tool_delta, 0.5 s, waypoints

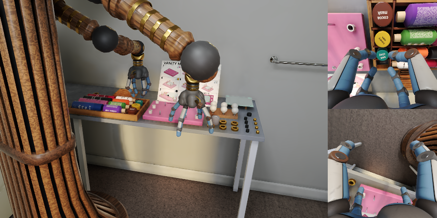R 136 558 1093, 0 100 0, -84 0 55, 195, tips 0 -110 179, 109 0 179, 0 109 179, -109 0 179. L -147 545 1480, 0 100 2, -85 2 -53, 55, tips 0 37 179, 37 0 179, 0 -38 179, -38 0 179. Base. Camera 653, 1 40 92, 100 -2 0

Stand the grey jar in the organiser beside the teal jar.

R500500500t500500500 L499500491499500500501t500500500i500500500m500499500r500500500 B500500500
